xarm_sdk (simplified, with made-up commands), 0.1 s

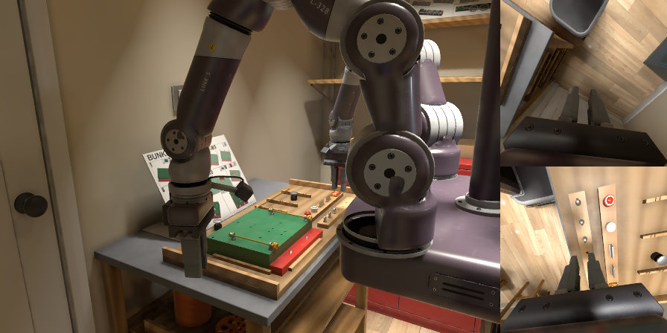R 355 -445 125, 0 0 -100, 100 1 0, 19. L 350 277 178, -1 0 -100, -40 92 0, 20. Base. Camera -46 697 494, 54 -81 -24, -84 -55 -3
right.set_servo_cartesian([355.0, -444.9, 125.4, -179.8, 0.1, 90.4])
right.set_gripper_position(171)
left.set_servo_cartesian([349.6, 277.1, 178.2, 179.8, -0.3, -156.2])
left.set_gripper_position(185)
base.move(0.0, 0.0, 0.0)

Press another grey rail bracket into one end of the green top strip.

right.set_servo_cartesian([353.1, -445.7, 125.8, -180.0, -0.1, 90.4])
left.set_servo_cartesian([347.6, 276.3, 179.1, 179.7, -0.2, -156.2])
base.move(12.0, 13.3, 0.0)
